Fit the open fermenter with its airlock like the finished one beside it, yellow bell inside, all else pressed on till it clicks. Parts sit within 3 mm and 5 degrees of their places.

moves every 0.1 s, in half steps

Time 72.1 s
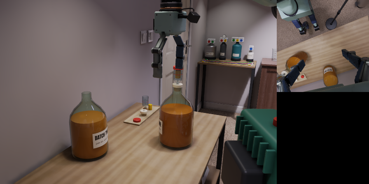C517 R525546437500600499446499416138e610496433

hold
R500496500
R500486500e500486500
R500474500e500472500
R500462500e500462500
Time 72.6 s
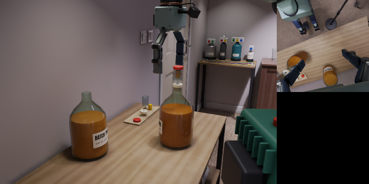C517 R525542437500600499446499416138e610494433

R500452500e497460501
R500448500e497458501
R500456500e498458499
R500460500e500458500
R500460500e500458500
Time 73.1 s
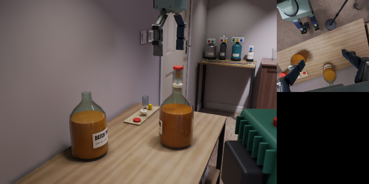C517 R525529437500600499446499416138e609482433

R500460500e500458500
R500460500e500458500
R500458500e500458500
R500458500e500458500
R500460500e500458500
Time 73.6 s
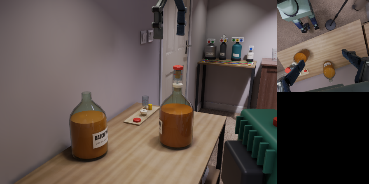C517 R525517437500600499446499416138e609471433

R500458500e500458500
R500458500e500458500
R500464500e503460499
R500474500e504460499
R500486500e503474499
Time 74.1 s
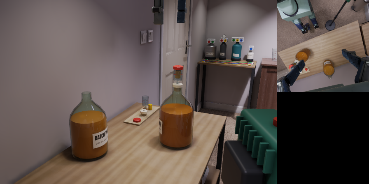C517 R525508437500600499446499416138e610460433

hold
hold
hold
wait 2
B500498500
B501492500
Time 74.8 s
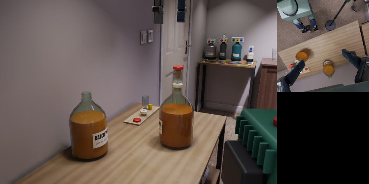C517 R525508437500600499446499416138e610459433

B503484500
B504477500
B505472500
B505469500
B506468500
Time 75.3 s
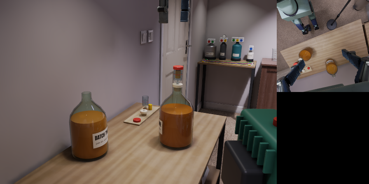C517 R530508449500600499446499416138e615459445

B506467500
R500500500 B505468500
B504472500
B504477500
B503484500
